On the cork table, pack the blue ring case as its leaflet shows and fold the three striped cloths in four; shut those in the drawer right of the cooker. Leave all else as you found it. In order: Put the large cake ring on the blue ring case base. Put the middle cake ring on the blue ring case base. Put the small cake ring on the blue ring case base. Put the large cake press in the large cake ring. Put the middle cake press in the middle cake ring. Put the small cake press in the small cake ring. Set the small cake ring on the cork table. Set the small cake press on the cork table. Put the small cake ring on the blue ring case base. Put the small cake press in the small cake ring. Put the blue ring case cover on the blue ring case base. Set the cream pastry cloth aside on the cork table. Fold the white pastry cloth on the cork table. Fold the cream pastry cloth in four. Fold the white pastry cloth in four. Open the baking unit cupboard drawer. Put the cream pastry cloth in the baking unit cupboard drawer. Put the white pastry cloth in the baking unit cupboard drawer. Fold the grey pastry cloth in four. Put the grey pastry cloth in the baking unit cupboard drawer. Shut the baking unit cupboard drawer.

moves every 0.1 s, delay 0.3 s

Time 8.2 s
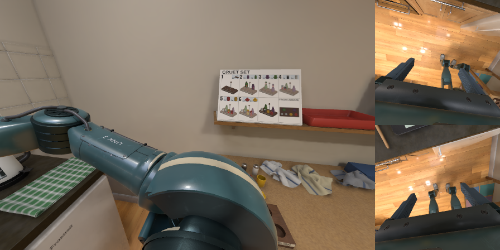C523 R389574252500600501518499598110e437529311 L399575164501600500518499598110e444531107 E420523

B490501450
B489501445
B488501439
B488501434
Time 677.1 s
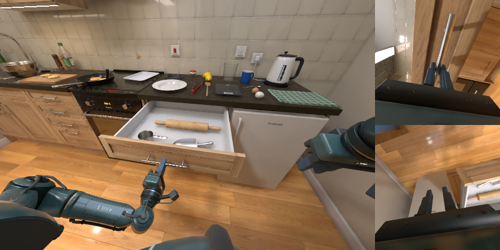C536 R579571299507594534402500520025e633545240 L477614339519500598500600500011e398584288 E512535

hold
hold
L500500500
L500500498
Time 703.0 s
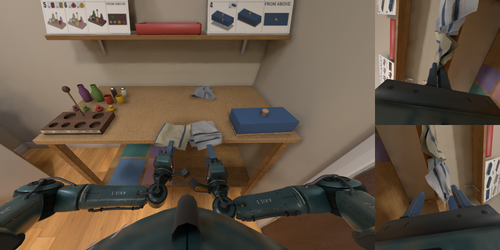C542 R522609331492509599499400509066e600587279 L485608340515500599500600500004e405590278 E500541

R499502515495500499500
R499501516496500499500
R499501516497500500500
R499501515497500500500
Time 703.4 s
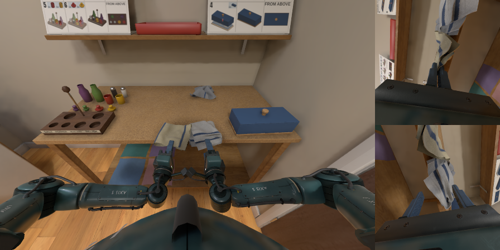C542 R521610338494518598499402518070e599585282 L485608340515500599500600500004e405589279 E500541

R499502514497500500500
R499503512497500500500
R499504509
R499505505
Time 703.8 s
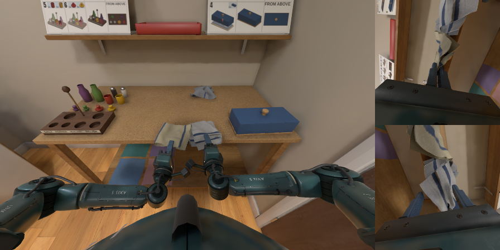C542 R521611345494523597499403523070e598583285 L485608340515500599500600500004e405589279 E500541

R500506503
R501508501
R500508501e498500501
R500508501
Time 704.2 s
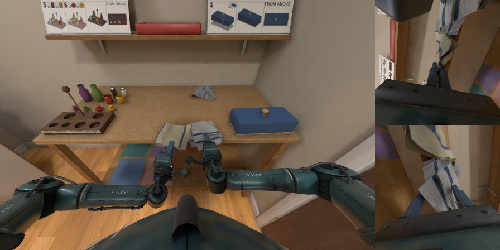C542 R520612348494524597499403524070e597583285 L485608340515500599500600500004e405589279 E500541

R500506501
R500506500
R500504500
hold
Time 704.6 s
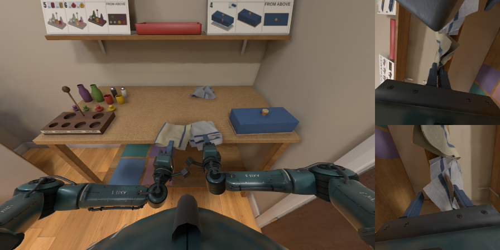C542 R520616348494524597498403524070e597583285 L485608340515500599500600500004e405589279 E500541

R500501500
hold
R500501500
hold
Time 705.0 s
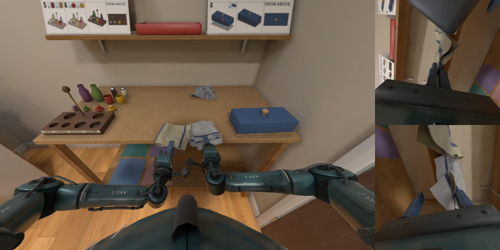C542 R520617348494524597499403524071e596584285 L485608340515500599500600500004e405589279 E500541

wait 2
R500502499
R500502498
R500502497
R500502496
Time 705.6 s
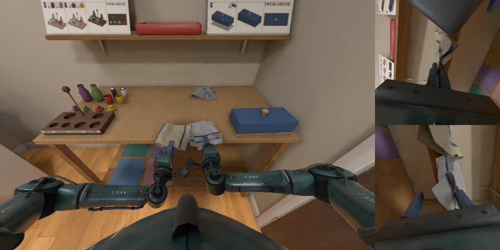C542 R520617349494524597499403524071e596584285 L485608340515500599500600500004e405589279 E500541

R500502496
R500502495
R500502495
R500502495
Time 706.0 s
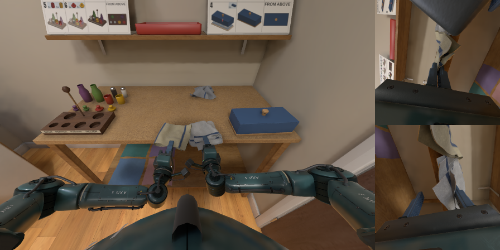C542 R520617348494524597499403524071e596584285 L485608340515500599500600500004e405589279 E500541

R500502495
R500501496
R500501496500500500497
R501499497502500500500
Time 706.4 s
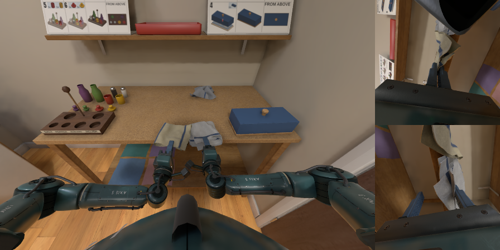C542 R520617346494524597499403524071e596585284 L485608340515500599500600500004e405589279 E500541

R500496497505500500496
R500495498506500500500
R500493499507500501500
R501493500507500501500
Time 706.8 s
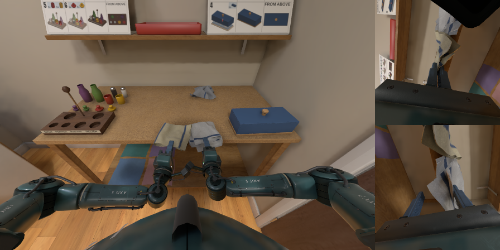C542 R520617345494522597499402521067e597585284 L485608340515500599500600500004e405589279 E500541

R500494500507500500500
R500496500
R500498500502500500500
hold
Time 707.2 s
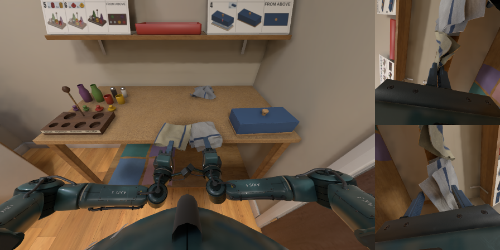C542 R520614344494512599499401512067e596586283 L485608340515500599500600500004e405589279 E500541

hold
hold
R501500499505500501503
R501499497511500501506e496504500
R500499496513500501500
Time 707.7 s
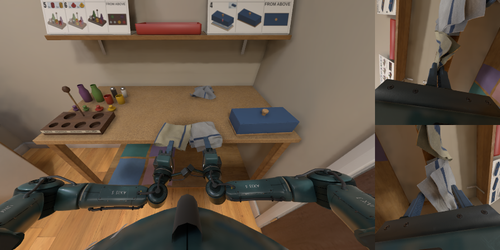C542 R520613344494509599499400509067e596586283 L485608340515500599500600500004e405589279 E500541

R500498496513500501503
R501499496513500500500
R501499497513500500500
R501499497513500501500
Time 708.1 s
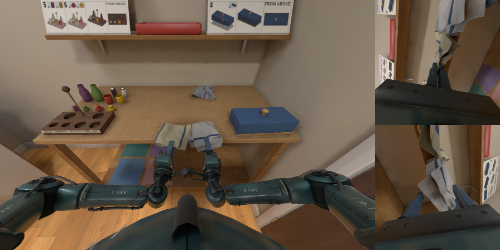C542 R521613343494496600501400496073e595588282 L485608340515500599500600500004e405589279 E500541

R501499497512500501500
R501499497512500501500
R500498497512500501500
R500498497512500500500
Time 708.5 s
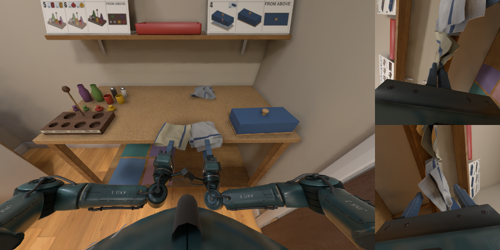C542 R521612342494475597502403475076e591592281 L485608340515500599500600500004e405589279 E500541

R500498498510500500492
R500498500506500501500
R500497501502500501486
R500496502501500500500e499497504
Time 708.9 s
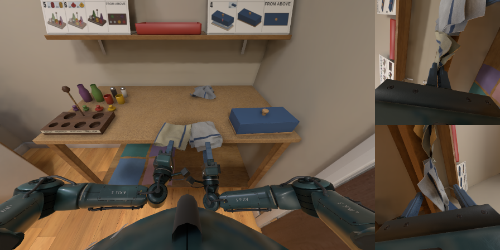C542 R521611341494460591502408460076e588594281 L485608340515500599500600500004e405589279 E500541

R500496503500501500491
R500496503
R500496502500500500491
R500496503
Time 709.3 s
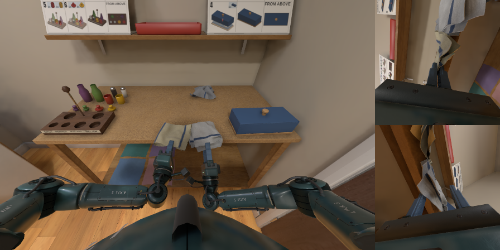C542 R521610341494455589503411455059e587594281 L485608340515500599500600500004e405589279 E500541

R499496503499500500493
R500497503496500500500
R500498503493500499492
R500499504492500499500
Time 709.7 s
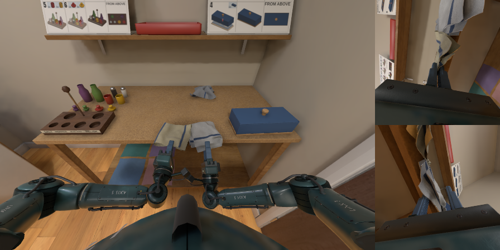C542 R521609342495454589503411455042e587593282 L485608340515500599500600500004e405589279 E500541

R500500504492500499493
R500500503491500500500
R500500502492500500500
R500499502495500500500
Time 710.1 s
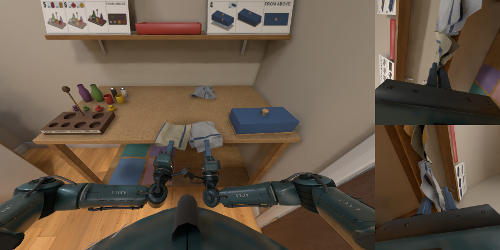C542 R521608343494462592502407462027e589591283 L485608340515500599500600500004e405589279 E500541

hold
hold
hold
hold
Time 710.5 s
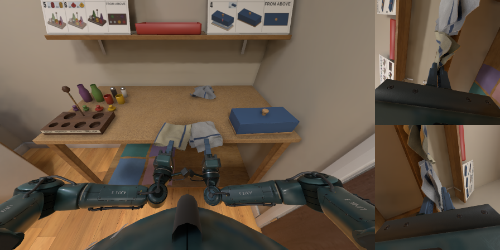C542 R521607345494473596502404473020e592590282 L485608340515500599500600500004e405589279 E500541

hold
hold
R500500499
hold
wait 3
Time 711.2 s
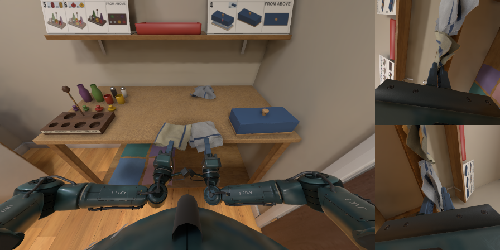C542 R521607344494473596502404473020e592590282 L485608340515500599500600500004e405589279 E500541

R500501501496500499490
R500502502492500499480
R500502502491500500500
R500502501491500500500e504494503
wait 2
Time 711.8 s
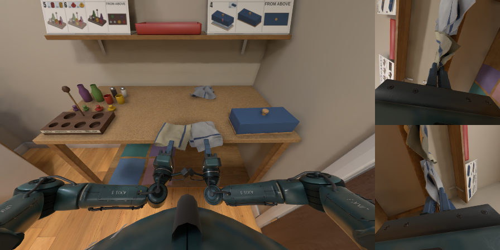C542 R521608345494480598501402480004e594589282 L485608340515500599500600500004e405589279 E500541

hold
hold
hold
hold
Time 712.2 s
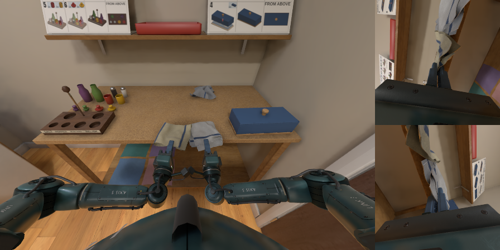C542 R521608345494486599501401486004e594587283 L485608340515500599500600500004e405589279 E500541

hold
R499497500495500500500 L500497500498500501500
R499494501491500499500 L500493500496500501500
R500493501490500499500 L500491500496499500500
R501493501490500499500 L500492501496499500500
R500492501489500500500 L500492502496499501500
R500492501489500500500 L499491502495499501500
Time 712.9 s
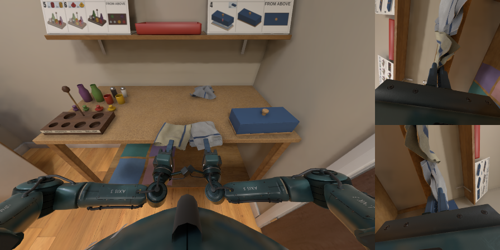C542 R521607345494494600500400494004e596586284 L485606340514503599500600497004e404588279 E500541

R500491502490500499500 L499489503494499500500
R500490502491500499500 L500489503492500501500
R500489503491500500500 L500488504491500501500
R500489504491500500500 L500487504491500501500
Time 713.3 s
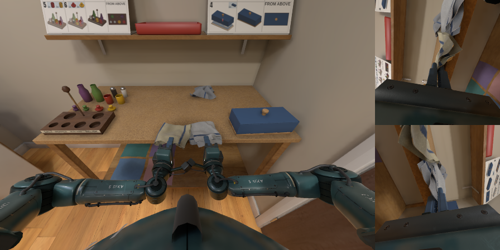C542 R521604346494509599500400509004e598582285 L485602341513510599499600490004e404586281 E500541

R500489504491500499500 L500487504491500501500
R500488504491500499500 L500486505491500501500
R500488503491500499500e501486508 L500486505491500501500e501486512
R500488503491500500500 L500486505491500501500
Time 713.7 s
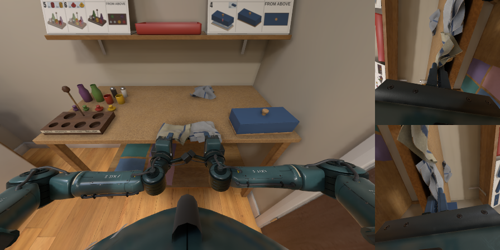C542 R521599347494522597499403522004e599578287 L485597343513522597497598478004e403583284 E500541

R500487504492500500500 L500486505491500501500
R499488504491500499500 L501486505491500501500
R499487504491500499500 L501486505491500501500
R499487504491500500500 L501486506491500501500
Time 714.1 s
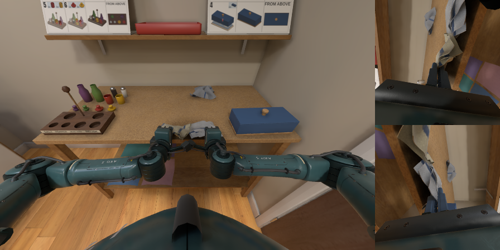C542 R521594348494533594498406533004e600574289 L485592345512533594496594467004e403578287 E500541

R500487504491500500500 L501486506491500501500
R500487505491500499500 L501485506491500501500
R500487504491500499500 L501485505491500500500
R499488504491500500500 L500486505491500500500
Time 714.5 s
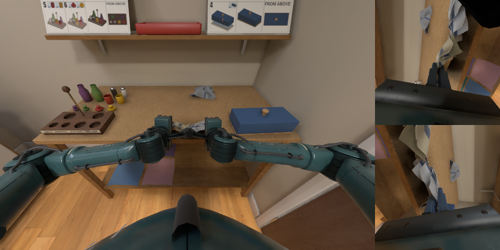C542 R520588350494547588497412547004e599568293 L486585347511546588494589454004e406572293 E500541

R499488504493500500500 L500487504492500501500
R500488503494500499500 L500487504493500501500
R501488502494500499500 L501488504494500501500
R500488502493500500500 L500488503494500501500
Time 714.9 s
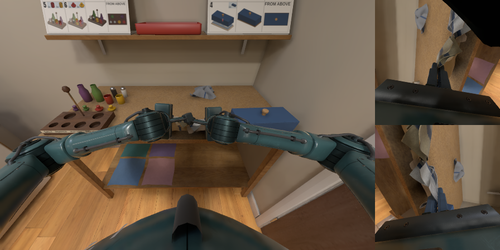C542 R520583352495558582497418558004e597563296 L486579350511557581493582443004e408567297 E500541

R499488502493500500500 L500488503494500501500
R499488502494500500500 L500487503494500500500
R500489501494500499500 L501488503494500500500
R501489501494500499500 L500488503494500501500
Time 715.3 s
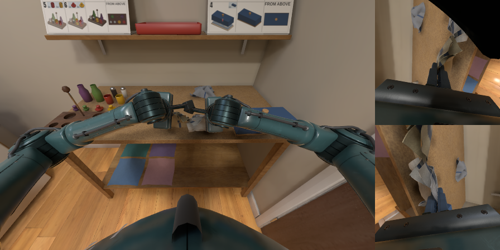C542 R520578353495565576496424565004e595559299 L486573351510565576492576436004e411563300 E500541

R500489501494500500500 L500489502493500501500
R500491501494500500500 L500490502494500501500
R499493501 L501494501496500500500
R500496501 L500496501
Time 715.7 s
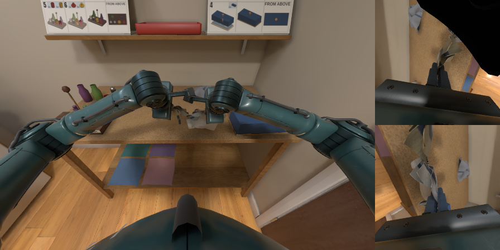C542 R520573354496572570495430571004e593556301 L486568353509571570491570429004e413559302 E500541

hold
L500499500
hold
hold
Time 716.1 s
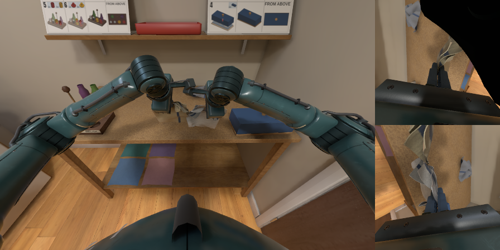C542 R520570354496574567495433574004e592554301 L486566353509574566491567426004e414557303 E500541

hold
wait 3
R500495500497500500500 L500496500497500501500
R500491500494500500500e496488504 L500491500494500501500e503489504
R500488500492500499500 L500488501493500501500e504483505
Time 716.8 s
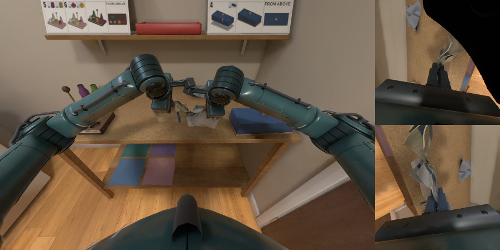C542 R520570354496574567495433574004e592554301 L486565353509574566491567426004e414557303 E500541

R500488500492500499500 L500489501493500501500e505482505
R500488500493500500500 L500489500492501501500e503482504
R500489500493500500500 L501489500492501501500e505483504
R500489500493500499500 L501488500493500501500e504484503
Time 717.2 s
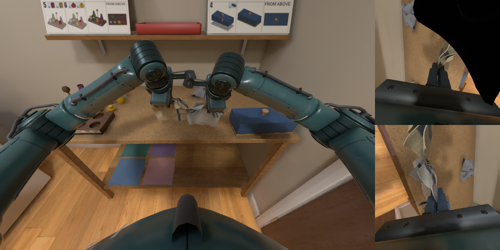C542 R520566354496580559495441580004e590550303 L486561353507580559490560421004e416551305 E500541

R499488500493500499500e494485504 L500489500493500501500e503482502
R500488499493500500500e496483503 L500489500493500501500e505481502
R500488499493500500500e496483503 L500488500493500500500e505484503
R500488500493500500500e497490502 L501488500493500500500e506484502
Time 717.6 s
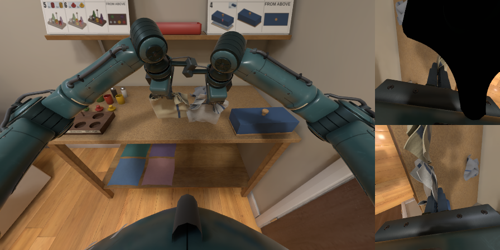C542 R520561354497586551494449586004e588545305 L486557354506586550489551415004e418543306 E500541

R500489500493500500500e494483502 L500490500493500501500e505484501
R500493500495500499500 L500494500
hold
hold
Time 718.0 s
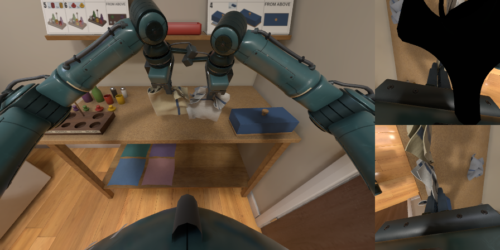C542 R520557354497590543494457590004e586540306 L486552354506590543488543410004e420538307 E500541

hold
hold
B501501502
B501503504
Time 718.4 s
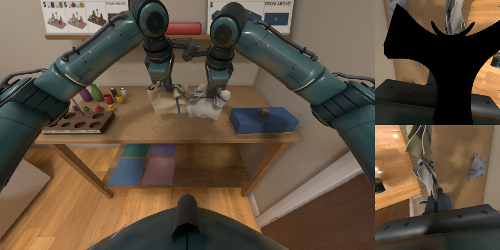C542 R520555354498591540494460591004e585537306 L486551354505591541488541410004e421535307 E500541

B502506507
B503508511
B505510514
L500500500499500500500 B506512517
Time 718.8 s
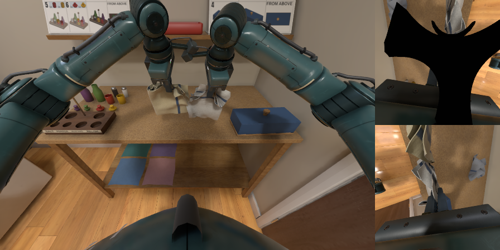C542 R520555354498591540494460591004e585537306 L486551354505591541488541410004e421535307 E500541

B507514520
B507517523
B508519526
B509521528
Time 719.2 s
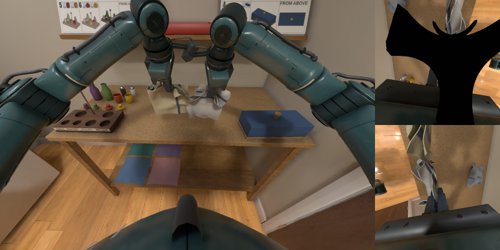C542 R520555354498591540494460591004e586537305 L486551354505591540488541409004e422535307 E500541

B509523531
B510525533
B511526536
B512528539
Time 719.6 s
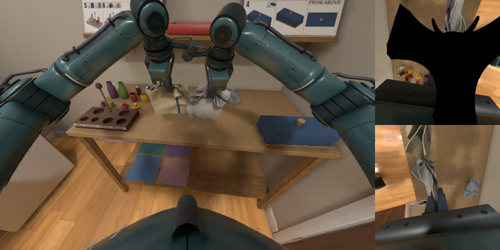C542 R520555354498591540494460591004e585537306 L486551354505591540488540409004e421535307 E500541

B512530541
B513532543
B514533545
B514534547
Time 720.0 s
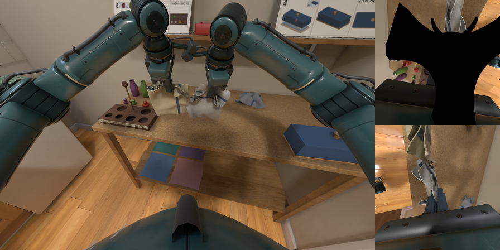C542 R520555354498592540494460591004e588537304 L486551354505591540488540409004e424535308 E500541

B514535549
B515537550
B515538552
B516539553
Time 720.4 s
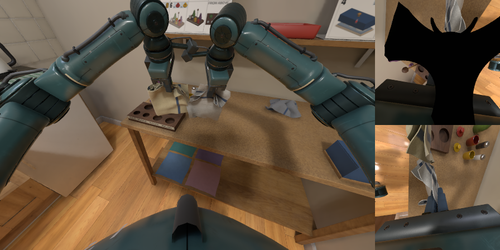C542 R520555354498592540494460591004e588537303 L486551354505591540488540409004e424535308 E500541

B516540554
B516541555
B516541556
B516541556
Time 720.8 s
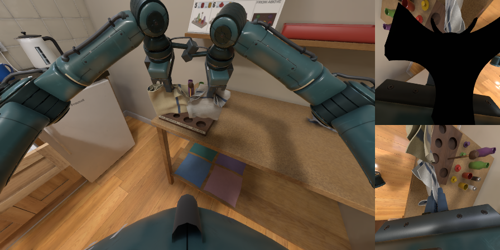C542 R520555354498592540494460591004e589537303 L486551354505591540488540409004e425535308 E500541

B517542557
B517542557
B517542557
B516542557
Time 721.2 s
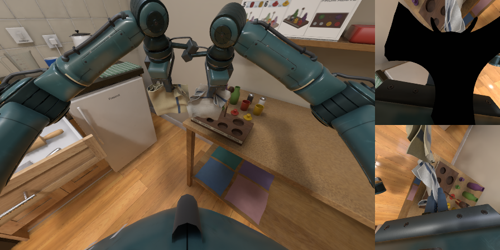C542 R520555354498592540494460591004e589537303 L486551354505591540488540409004e425535308 E500541

B516542557
B516542557
B517541556
B516540555
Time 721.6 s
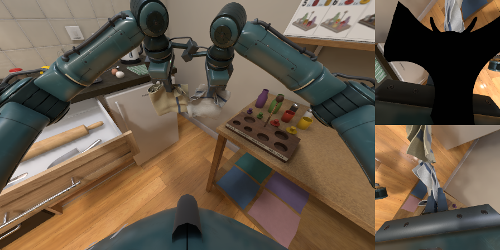C542 R520555354498592540494460591004e585537306 L486551354505591540488540409004e421535307 E500541

B516540554
B516539552
B515538551
B515537550
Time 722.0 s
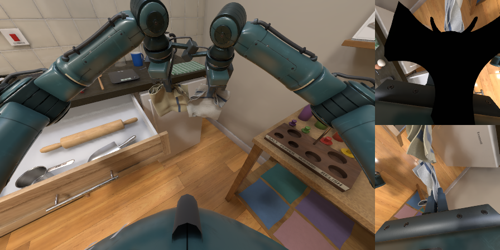C542 R520555354498592540494460591004e589537303 L486551354505592540488540409004e425535308 E500541

B514536549
B514534547
B513533545
B513531543
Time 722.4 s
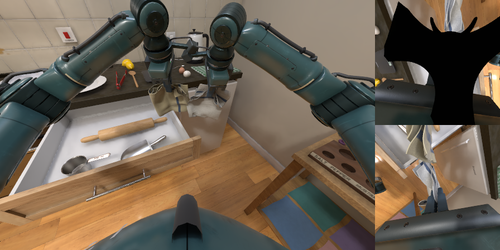C542 R520555354498592540494460591004e589537303 L486551354505591540488540409004e425535308 E500541

B512530541
B512528538
B511526536
B511524534
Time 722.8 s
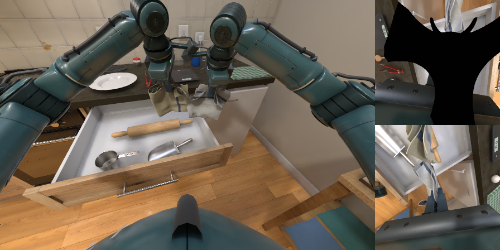C542 R520555354498592540494460591004e585537306 L486551354505592540488540409004e421535307 E500541

B510523531
R500500500 B509521528
B508519525
B507516523
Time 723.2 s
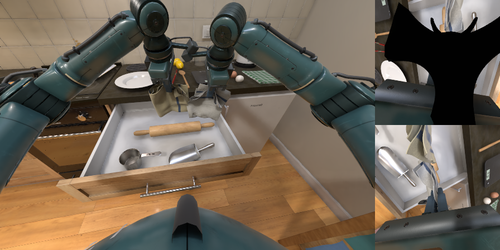C542 R520555354498592540494460591004e587537304 L486551354505591540488540409004e423535308 E500541

B506514520
B505512517
B504510513
B503508510
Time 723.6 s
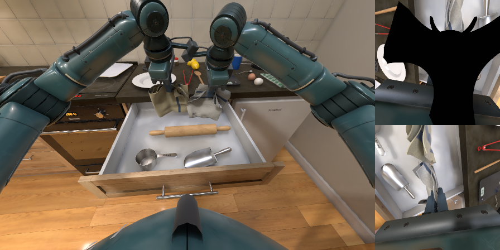C542 R520555354498592540494460591004e585537306 L486551354505592540488540409004e421535307 E500541

B502505507
B502503504
hold
hold
